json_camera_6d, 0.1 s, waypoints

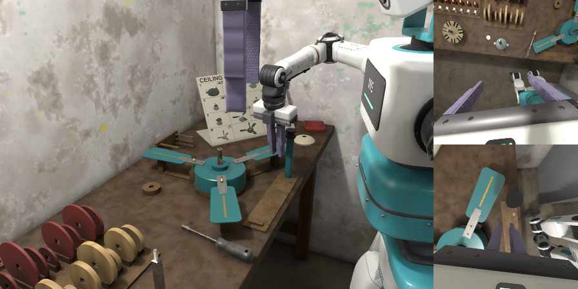R 196 21 1146, 14 84 53, 75 26 -61, 20. L 39 -81 500, 3 91 41, 22 -41 89, 128. Base. Camera 626, -3 -91 -41
{"right": {"position": [0.196, 0.021, 1.146], "rotation": [0.644, -0.485, 0.591, 0.751, 0.256, -0.608], "gripper": 0.020}, "left": {"position": [0.039, -0.081, 0.500], "rotation": [-0.975, -0.063, 0.214, 0.221, -0.409, 0.886], "gripper": 0.128}, "base": [0.000, 0.000, 0.000]}

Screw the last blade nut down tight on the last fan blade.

{"right": {"position": [0.236, 0.063, 1.158], "rotation": [0.171, -0.590, 0.789, 0.983, 0.048, -0.177], "gripper": 0.020}, "left": {"position": [0.039, -0.081, 0.500], "rotation": [-0.975, -0.064, 0.214, 0.221, -0.408, 0.886], "gripper": 0.128}, "base": [-0.001, 0.000, 0.000]}
